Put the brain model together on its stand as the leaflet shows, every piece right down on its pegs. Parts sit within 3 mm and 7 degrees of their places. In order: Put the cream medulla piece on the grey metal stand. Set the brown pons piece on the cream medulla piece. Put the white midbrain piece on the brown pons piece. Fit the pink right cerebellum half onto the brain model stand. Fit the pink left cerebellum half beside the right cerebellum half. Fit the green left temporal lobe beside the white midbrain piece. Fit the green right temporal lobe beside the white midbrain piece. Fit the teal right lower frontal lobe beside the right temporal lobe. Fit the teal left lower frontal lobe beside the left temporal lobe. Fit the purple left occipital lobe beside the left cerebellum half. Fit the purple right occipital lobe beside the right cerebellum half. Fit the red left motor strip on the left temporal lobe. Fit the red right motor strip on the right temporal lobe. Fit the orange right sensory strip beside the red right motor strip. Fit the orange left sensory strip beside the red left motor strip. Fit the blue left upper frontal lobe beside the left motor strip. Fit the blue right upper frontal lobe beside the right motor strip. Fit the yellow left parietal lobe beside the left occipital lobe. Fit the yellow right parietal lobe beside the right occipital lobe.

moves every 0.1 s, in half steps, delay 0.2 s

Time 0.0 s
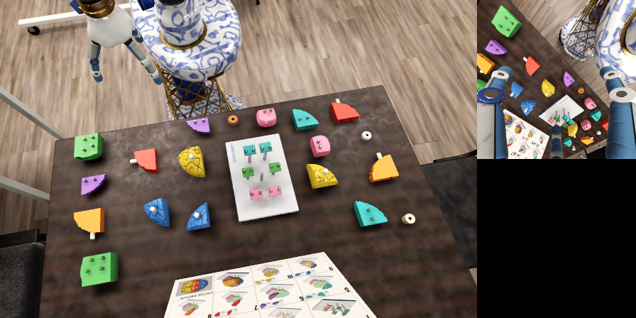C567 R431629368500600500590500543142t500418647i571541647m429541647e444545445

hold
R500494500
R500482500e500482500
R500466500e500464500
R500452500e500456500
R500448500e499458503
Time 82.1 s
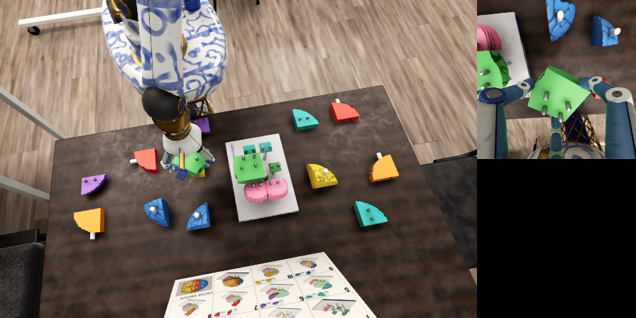C567 R465666323500600500407500538078t500455646i541523646m458524646e472540374

R627474500501464497500
R625480504499464498500
R621490506499464498500
R608502508501468497500
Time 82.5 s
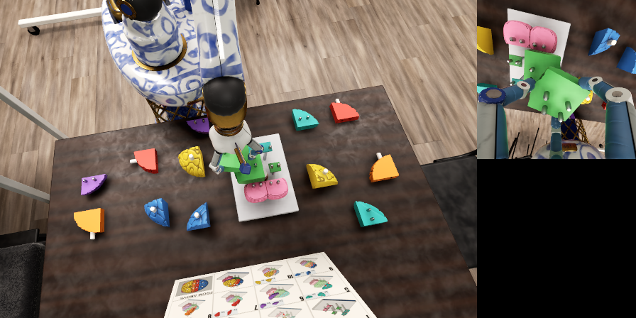C567 R493660322500600500401500511078t500455646i541523646m458524646e480542380

R592518509501474497500e544534502
R564538506499482498500i477490495m523490495e543536496
R541552504499488498500
R517546501
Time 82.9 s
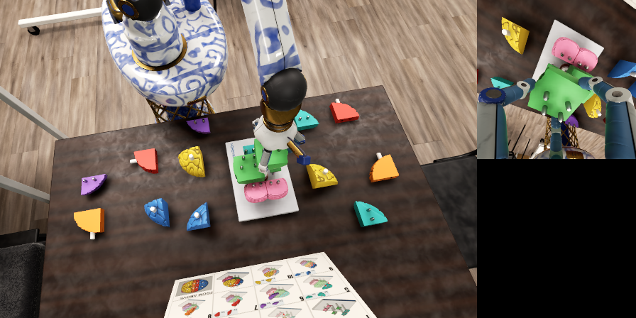C567 R516661323500600500401500488078t500455646i541523646m457524646e489548382

R503530498
R497512499
hold
hold
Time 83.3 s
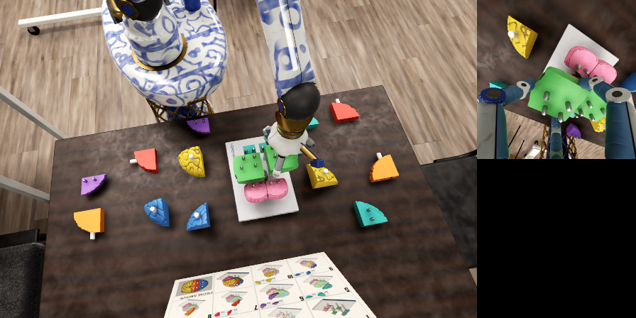C567 R522670324500600500402500482078t500455646i541523646m458524646e495554379

hold
hold
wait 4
R493500497
R488502493497500499500
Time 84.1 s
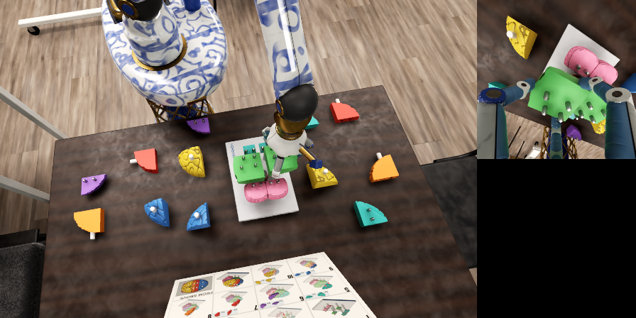C567 R521670324500600500402500483078t500455646i541523646m458524646e495554379

R486502493496500501500
R489502495
R496506498
R497512499
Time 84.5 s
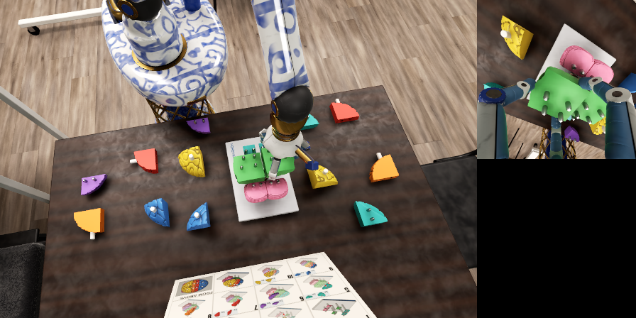C567 R519671322500600498402500483078t500455646i541524646m458524646e494553379

R499516498
R499518498
R500516500
R500514500
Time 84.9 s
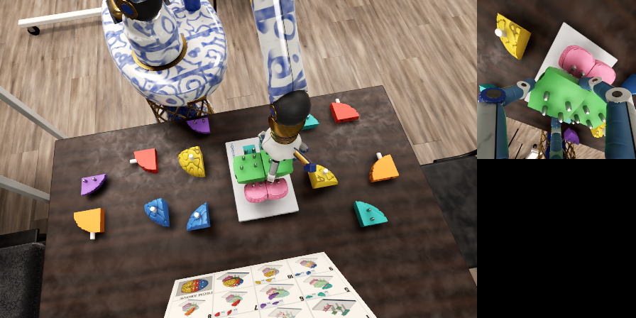C567 R519674322500600498402500483078t500455646i541524646m457524646e495555378

R499508498
Rm524491495
R500500500
hold
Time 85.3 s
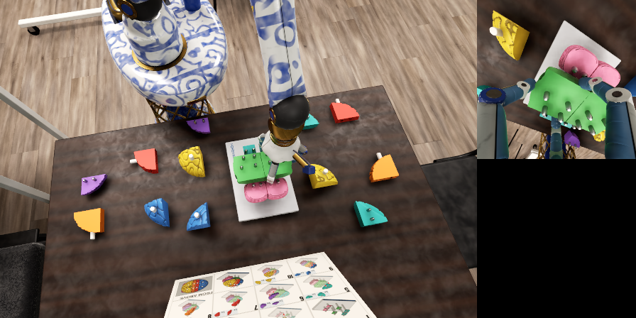C567 R519677322500600498402500483078t500455646i541524646m457524646e496556377

hold
R499502498t500511498i483492496m518493497
Rt500504500i494497500m506498500
Rt500499500i501500500m499500500
Rt500499500i501501500m499501500
Rt500498500i501501500m499501500
Rt500498500i501501500m499502500
Rt500493500i505503500m496503500
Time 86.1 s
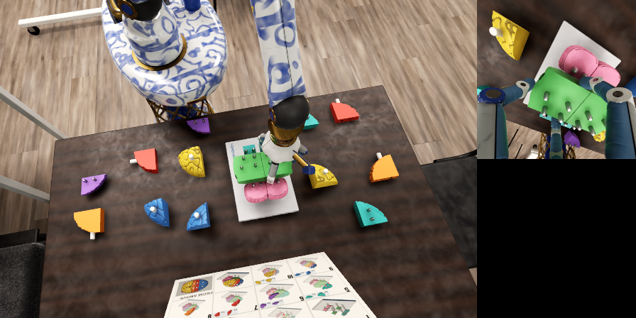C567 R519677322500600498402500483082t500454646i543524647m455525646e496556376

Rt500492500i505504500m494505500
Ri504503500m496503500
Ri501501500
R499498503
R498490501m497502500
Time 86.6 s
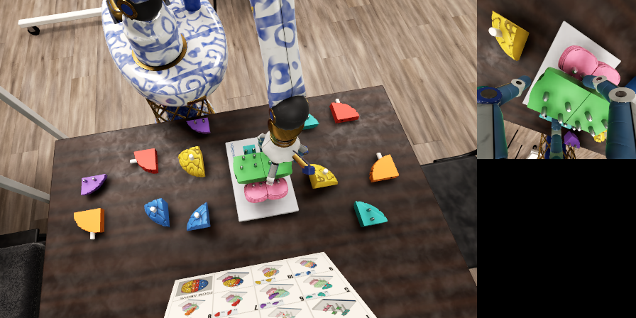C567 R519677322500600498402500483093t500446646i548528647m453527646e496556376

R498478501m496502500
R500464500m499501500
R500456500m502499500
R500462500
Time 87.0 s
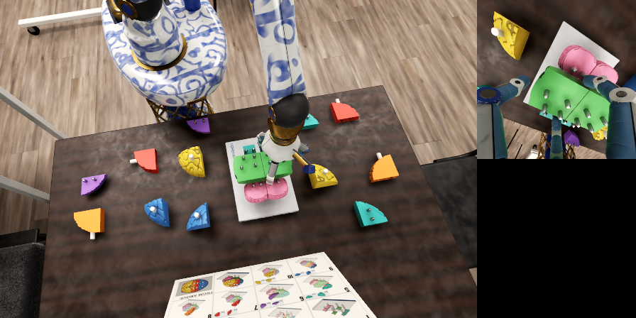C567 R519674322500600498402500483096t500445646i548528647m450529646e494554378

R500476500
R500490500
hold
hold
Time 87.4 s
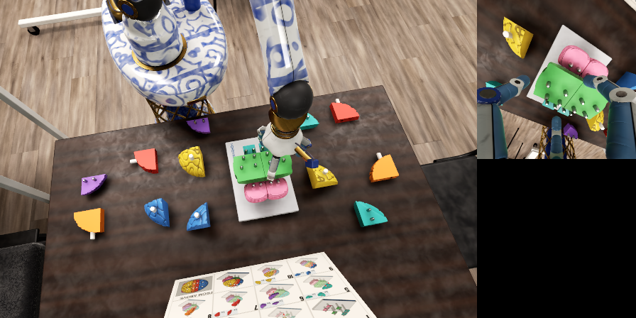C567 R519668322500600498402500483094t500445646i548528647m452528646e493551380

hold
R500484500t500505500i495497500m505497500
R503472505t500511500i491494500m510494500
R512468521t500511500i490494500m511494500
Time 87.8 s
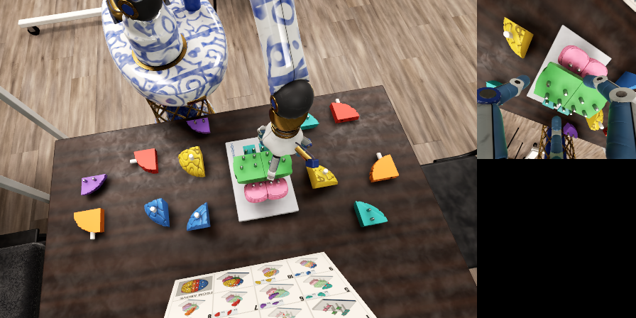C567 R519667322500600498402500483094t500445646i548528647m452528646e492551380

R524476540t500512500i490494500m510494500
R535492561t500511500i490494500m510494500
R543512577t500511500i489494500m510494500
R553534587t500512500i489494500m510494500
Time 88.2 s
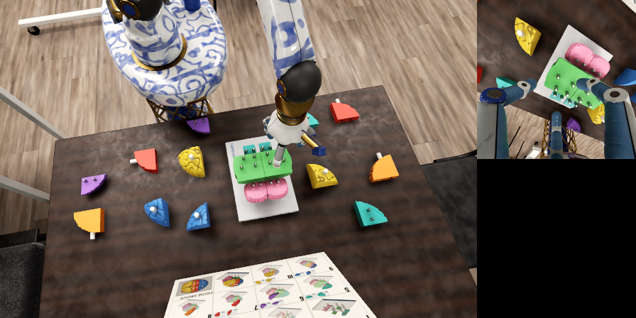C567 R522661328500600498402500483068t500458646i537521647m464521647e491548385

R558550596503500501500t500512500i489494500m510494500
R557558597t500512500i489494500m510494500
R552562590502500499500t500501500i497498499m502499499
R549568585t500506498i491495497m509495497
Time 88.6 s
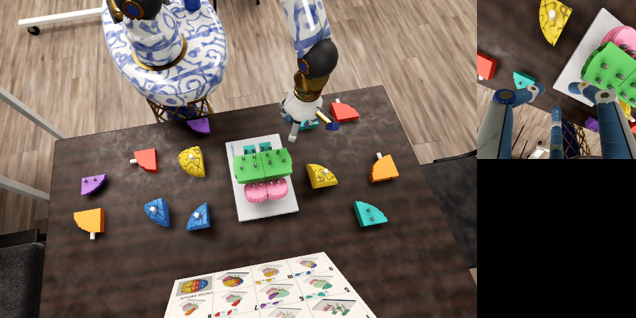C567 R534669347500600499402499483041t500473646i525514647m475514647e495550394

R547570579502500499500t500504500i496498500m503498500
R540562567t500504501i497498501
R530550552t500502501m501499501
R520534534t500505498i493496497m507496497
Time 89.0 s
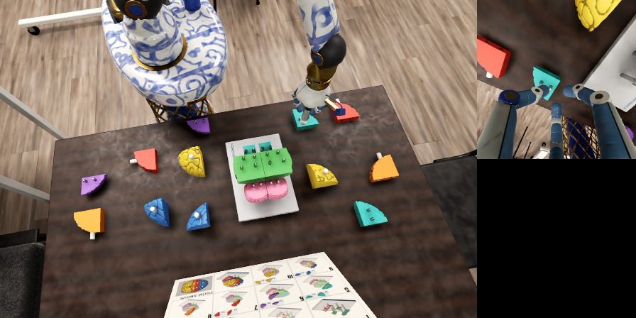C567 R544684364499600499402499483025t500479646i517510646m482511646e504559402

R513520520t500501500i499500500m501499500
R507508510502500499500i501500500m500500501
hold
hold
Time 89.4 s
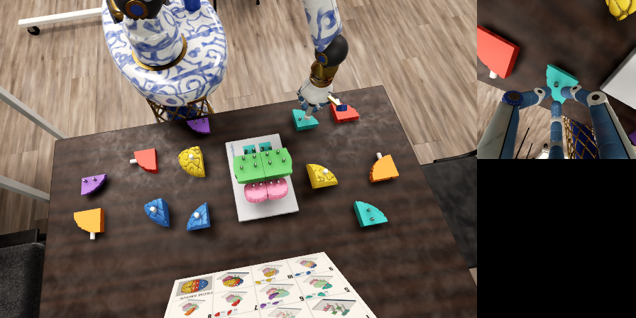C567 R549690371500600499401499483019t500482646i514509646m485509645e508565405

hold
hold
R501508497
R503516493
R502524492500498500500
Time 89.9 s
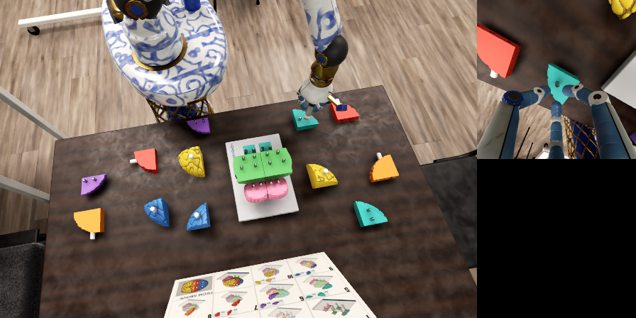C567 R549691371500600500402500483024t500480647i517510646m483510647e508565405

R501528494
R501524497
R502516499
R499508498
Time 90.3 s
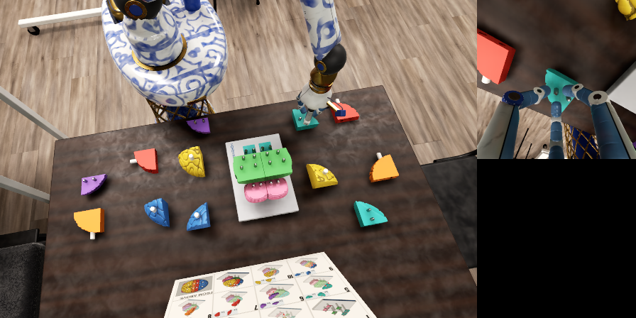C567 R549696370500600500402500482024t500480647i517510646m483510647e510569403

hold
R500500500
hold
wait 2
Rt500505500i496498500m505498500
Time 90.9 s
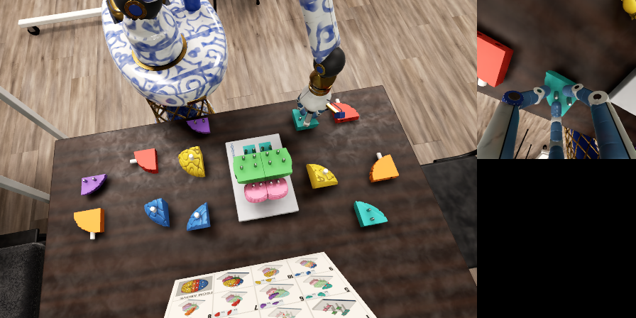C567 R549698370500600500402500482024t500480647i517510646m483510647e511570403

hold
Rt500505500i496498500m505497500
Rt500505500i496498500m505497500
Rt500505500i496498500m505497500
Ri496498500
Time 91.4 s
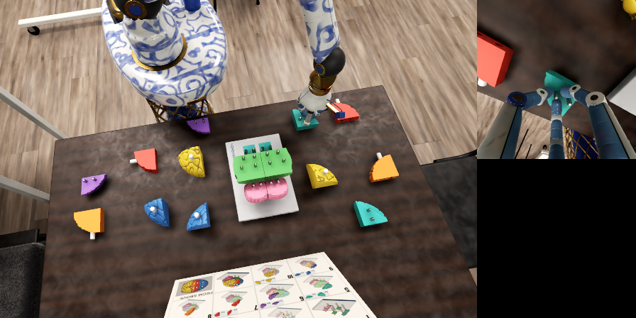C567 R549698370500600500402500482014t500485647i514508647m487508647e511570403

Rt500503498i496498498m504497497
Rt500509495i489494493m512493492
Rt500511493i486492491m515491490
Rt500513493i485491490m517490489
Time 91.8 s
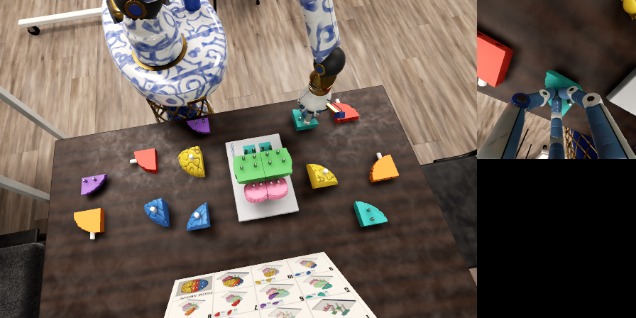C567 R549698370500600500402500482006t500489646i510506646m491506647e511570403

R500492500t500515491i482490487m520488486
R500480500t500516491i480489486m521488485
R490464492
R474450479
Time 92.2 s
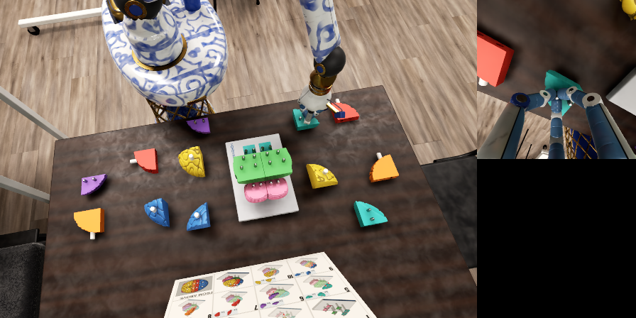C567 R549697370500600500402500482003t500491645i509505645m492505646e511570403

R457434464t500518489i477487483m523486482
R445422453t500520487i475486480m526485479
R437416448t500522485i473484477m528483476
R435412445
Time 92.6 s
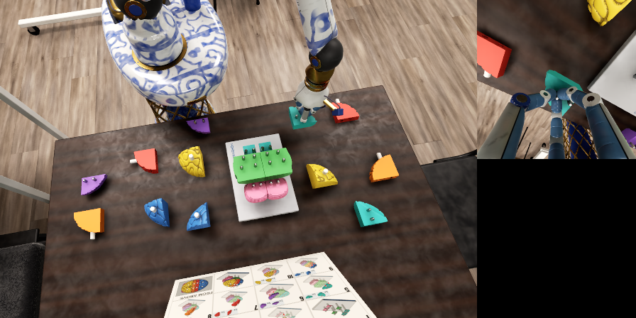C567 R543685364500600500402500482003t500491645i509505645m492505645e506561401

R436418446
R440430449t500523485i472484476m528483475
R441450450i471484476m529483475
R440470449m529483474
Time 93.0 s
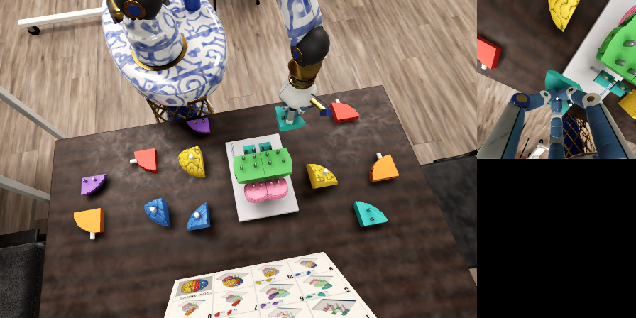C567 R529667353501600500402501482002t500491645i509505645m493504645e493548397

R446490451500502500500
R459508463
R474518479
R489520491
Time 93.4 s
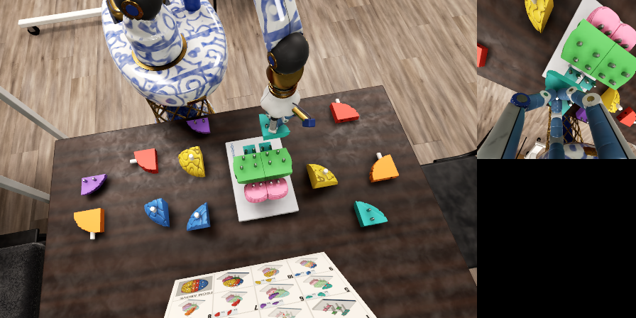C567 R517662343501600500402501483002t500492645i509505645m493505645e485542393

R496516498
R500508500
R500502500
hold
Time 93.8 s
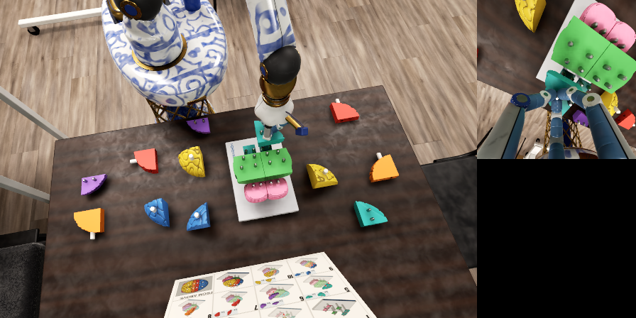C567 R515666341501600500402501483002t500492645i509505645m493505645e486543389

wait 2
R503502493501498502500
R506504484502496503500
R507504481
R505504485499498503500
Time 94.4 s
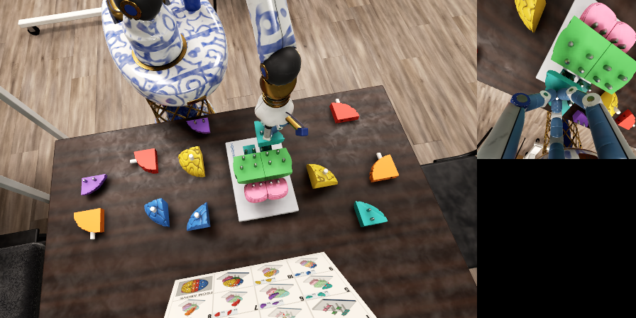C567 R515667341500600500402500482002t500492645i509505645m493505645e487544389

R503508493
R501514497
R499518498
R499518498
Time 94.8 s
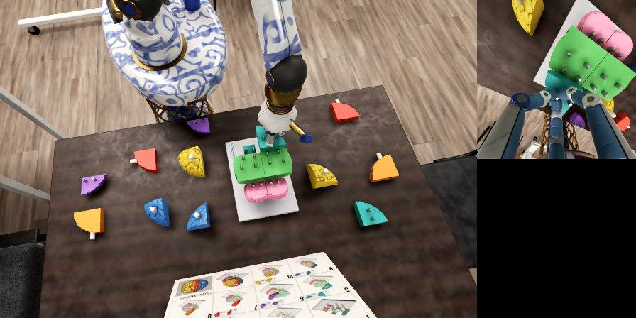C567 R516668338498600501402498480002t500492645i509505645m493505645e490547387

R500518500
R500516500
R500510500
hold
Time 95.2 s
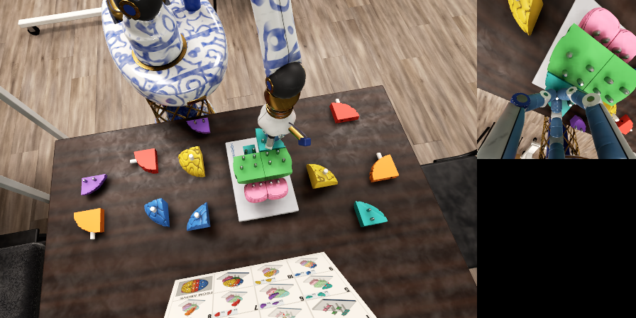C567 R516672338498600501402498480002t500492645i509505645m493504645e492549386

hold
hold
Rt500522485i473483476m529484475
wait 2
Rt500512493i485491490m516491489
R501498497t500501500i499500500m501500500
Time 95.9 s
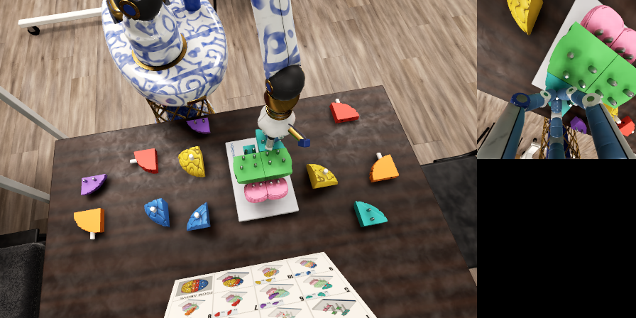C567 R516673338498600501402498480002t500491645i509505645m492504645e492549385

Rt500499500i501501500m499500500
R500496500t500499500i501501500m499501500
R500496500t500498499i502501499m499500499
R500494500t500498499m499501499
R500490500t500496499i503501499m498501499
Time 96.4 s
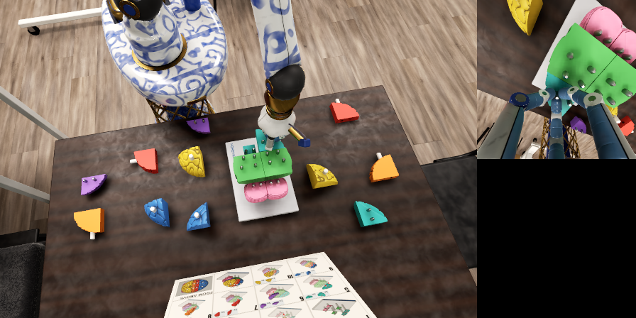C567 R516673338498600501402498480007t500489646i511507645m490506646e492549385

R500484500t500498500i502501500m498502499
R498472501t500498501m497502500
R498460501t500498501i502501501m497502501
R500464500t500497501i502501501
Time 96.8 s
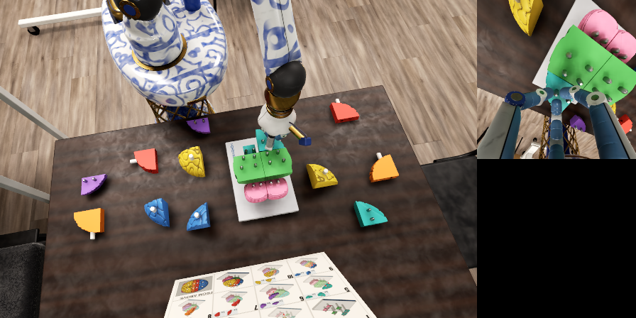C567 R516670338498600501402498480012t500486645i513507644m488507645e491548386

R500476500t500497501i502501502m498501501
R500488500501500502500
R500496500
hold
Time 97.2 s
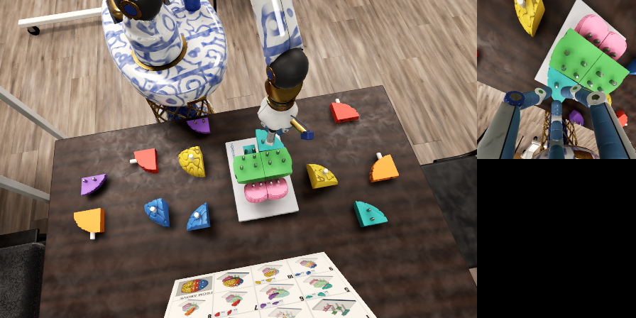C567 R516664338498600501402498480018t500483646i515509646m485509646e487544389

hold
hold
B501504500
B502511500
B503519500
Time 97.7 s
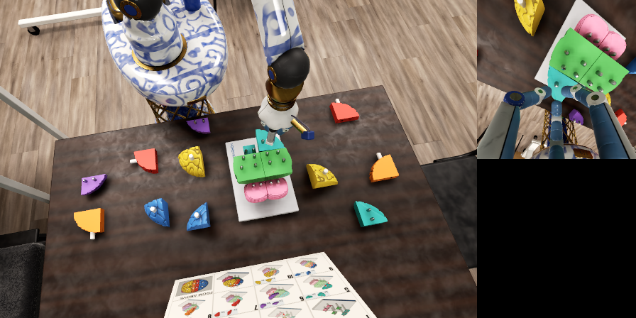C567 R516664338498600501402498480019t500483646i515509647m485509646e488545388

B505527500
B506535500
B507541500
B508546500
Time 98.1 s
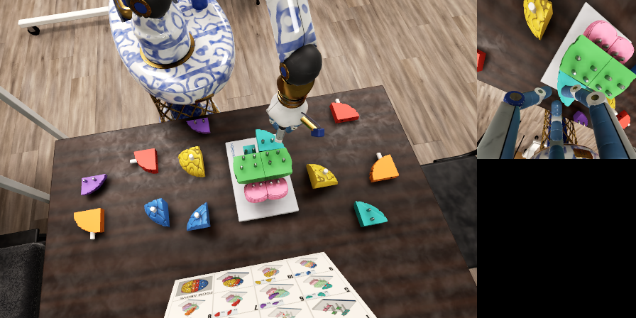C567 R523663340498600501402498480019t500483646i515509647m485509646e495545390

B509550500
B510553500
B510555500
B510555501
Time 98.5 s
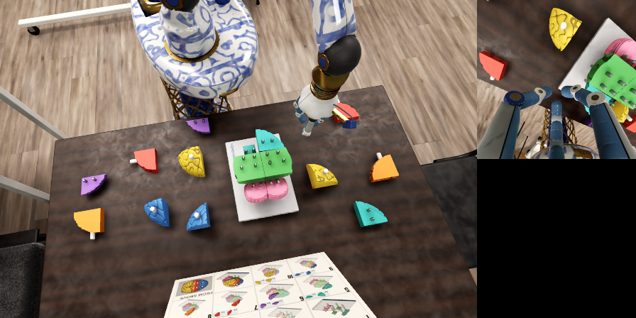C567 R542664345498600501402498480019t500483646i515509647m485509646e514545396

B510554501
B510552500
B509548500
B508543500
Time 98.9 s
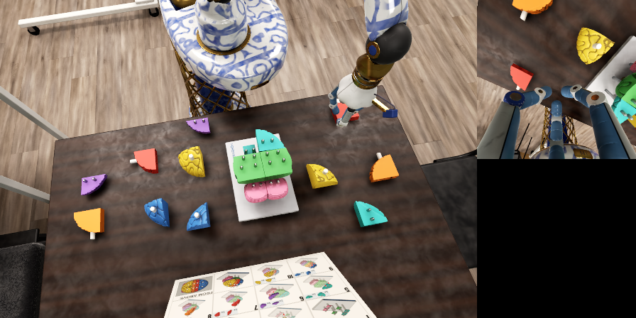C567 R565664351498600501402498480019t500483646i515509647m485509646e537545402

B506538500
B505532500
B504524500
B503516500
